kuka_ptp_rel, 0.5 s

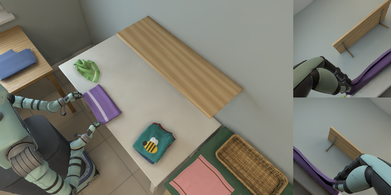R joints 7 35 -52 108 -72 -60 130, 432 -125 23, 86 17 -49, 50 0 87, 0, tips 12 31 106, 18 41 105, 3 41 106. L joints 2 31 -42 108 -80 -47 128, 446 141 26, 85 -17 -50, -50 0 -86, 0, tips 12 -32 106, 20 -40 105, 3 -40 106. Torso joints 230. Base. Camera 315 -739 1276, 33 39 -86, 77 -64 0

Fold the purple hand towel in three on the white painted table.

R: PTP_REL {A1 0.56, A2 1.92, A3 1.21, A4 6.39, A5 10.69, A6 1.77, A7 -9.49}
L: PTP_REL {A1 -0.94, A2 0.31, A3 2.44, A4 6.18, A5 12.02, A6 3.18, A7 -13.46}
L: SET_index({index_x 0.1, index_y 0.7, index_z -1.4})
